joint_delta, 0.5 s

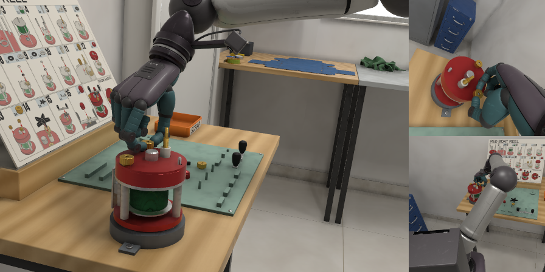R joints 56 45 57 74 -4 59 -64, 604 -116 102, 0 0 -100, 63 78 0, 5, tips 18 33 105, 19 61 107, 6 44 73, -10 40 65, -21 39 58. Torso joints 520. Base. Camera 588 554 339, -10 -95 -29, -99 8 8

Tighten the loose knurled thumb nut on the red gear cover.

R506457476549512424579495t501512494i501487494m500500495r500500494l500500497 B500500500
